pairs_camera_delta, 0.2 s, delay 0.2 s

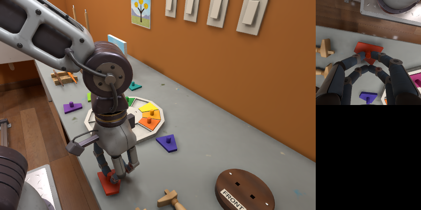R -95 153 441, -4 85 53, -72 -39 57, 8, tips 18 -12 146, 18 12 146, -18 5 143, -18 -6 144. Camera 1201, 4 -85 -53

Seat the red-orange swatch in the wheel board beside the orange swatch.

position x=+12 y=-29 z=+3 rotation rx=-1.4 ry=+17.9 rz=+10.3 grip=-8 thumb thumb_x=+0 thumb_y=+13 thumb_z=-6 index index_x=+0 index_y=-18 index_z=-9 middle middle_x=+0 middle_y=-12 middle_z=-6 ring ring_x=+0 ring_y=+12 ring_z=-5
